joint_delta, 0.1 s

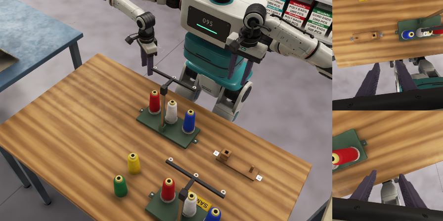R joints 94 58 -92 138 -88 89 -73, 300 -200 158, 0 0 -100, -44 -90 0, 60. L joints 125 59 -83 122 127 -110 74, 301 239 368, 0 0 -100, 7 -100 1, 42. Torso joints 344. Base. Camera 1116 529 1144, -52 -38 -76, -62 78 3

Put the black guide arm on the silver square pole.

R500499500500500501501500 L501499500498502495500500 B500500500
